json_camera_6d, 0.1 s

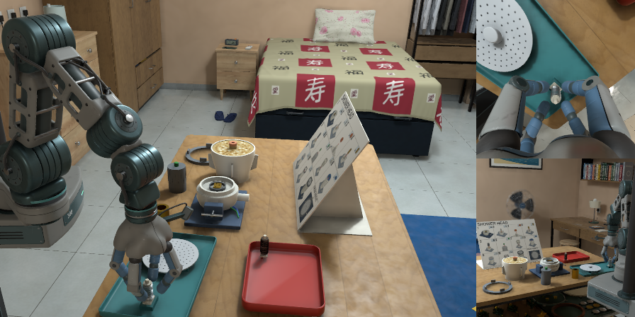R -183 253 933, -1 91 41, -17 40 -90, 38, tips 0 -29 157, 29 0 157, 0 28 157, -29 0 157. Base. Camera 675, 1 -91 -41
{"arm": {"position": [-0.183, 0.253, 0.933], "rotation": [0.985, 0.084, -0.152, -0.173, 0.403, -0.899], "gripper": 0.038, "thumb": [0.000, -0.029, 0.157], "index": [0.029, 0.000, 0.157], "middle": [0.000, 0.028, 0.157], "ring": [-0.029, 0.000, 0.157]}, "base": [0.000, 0.000, 0.000]}

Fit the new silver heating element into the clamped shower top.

{"arm": {"position": [-0.183, 0.253, 0.932], "rotation": [0.985, 0.084, -0.152, -0.173, 0.403, -0.899], "gripper": 0.023, "thumb": [0.000, -0.018, 0.157], "index": [0.018, 0.000, 0.157], "middle": [0.000, 0.017, 0.157], "ring": [-0.017, 0.000, 0.157]}, "base": [0.000, 0.000, 0.000]}
